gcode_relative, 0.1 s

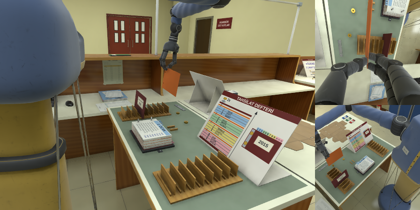R 686 -615 1136, -3 20 -98, -27 94 20, 0, tips 0 -9 175, 15 9 178, -15 9 177. Base. Camera -664 -378 1333, 94 -12 -33, -12 -99 3

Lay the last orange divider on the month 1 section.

G91 G1 X-22.5 Y-2.6 Z-0.5 A4.1 B1.4 C-0.2 S0.0
